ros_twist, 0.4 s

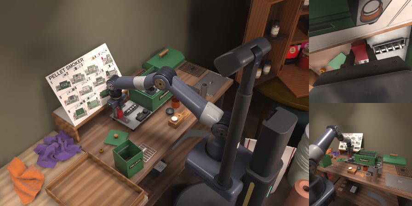R 670 177 69, 0 0 -100, 12 -99 0, 35. Base. Camera -396 919 1278, 53 -52 -66, -71 -71 -1

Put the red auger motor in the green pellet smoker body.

twist: {linear: {x: 0.002, y: 0.001, z: -0.002}, angular: {x: 0.00, y: 0.01, z: 0.00}}
gripper: {position: 0.045}
cmd_vel: {linear: {x: 0.000, y: 0.000}, angular: {z: 0.000}}
